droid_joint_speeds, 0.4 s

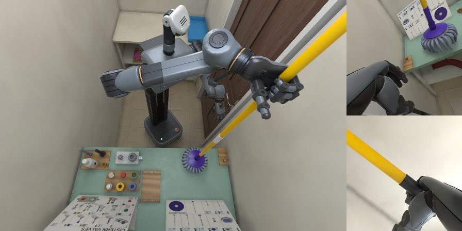R joints 133 65 -86 94 61 -48 -25, 640 -85 1779, 93 -37 1, 37 93 -2, 33, tips 17 -10 123, 24 39 66, 6 39 65, -13 37 60. L joints -22 32 -16 136 15 -67 14, 415 229 1014, 1 -1 -100, -97 25 -1, 44, tips 17 -17 123, 26 -77 124, 6 -77 125, -15 -78 121. Torso joints 844. Base. Camera 615 -398 2051, -33 29 -90, 56 82 6

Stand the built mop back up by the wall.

[0.01, 0.15, -0.06, 0.16, -0.26, -0.41, 0.21, 0.64, 0.000, 0.000, 0.000, 0.000, 0.000, 0.000, 0.000, 0.000, 0.000, 0.000, 0.000, 0.000, 0.00, 0.00, 0.00, 0.00, 0.01, 0.00, 0.00, 0.54, 0.000, 0.000, 0.000, 0.000, 0.000, 0.000, 0.000, 0.000, 0.000, 0.000, 0.000, 0.000, 0.000, 0.000, 0.000, 0.000]
